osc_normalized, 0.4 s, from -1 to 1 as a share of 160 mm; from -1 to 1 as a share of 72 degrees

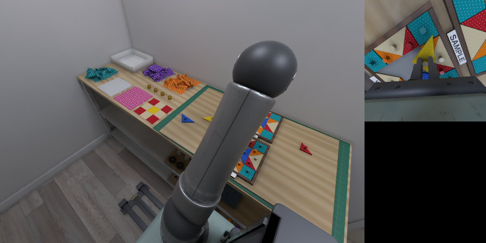R 56 -470 888, 0 0 -100, -42 -91 0, 12. Base. Camera -18 86 1486, 43 -54 -72, -79 -62 0

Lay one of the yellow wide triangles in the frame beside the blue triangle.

[-0.152, 0.136, -0.080, -0.002, -0.001, 0.278, 1.00, 0.000, 0.000, 0.000]
